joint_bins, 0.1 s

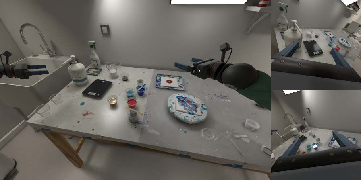R joints 56 60 -48 138 37 -41 -131, 678 -129 354, 75 64 -15, 65 -76 -3, 110. L joints -5 51 40 108 -73 71 -35, 629 655 265, 73 -63 -25, -63 -77 11, 110. Torso joints 614. Camera 142 18 585, 77 14 -63, 18 -98 0

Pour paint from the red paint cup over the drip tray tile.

129 126 125 126 120 135 136 255 128 128 128 128 128 128 128 255 128
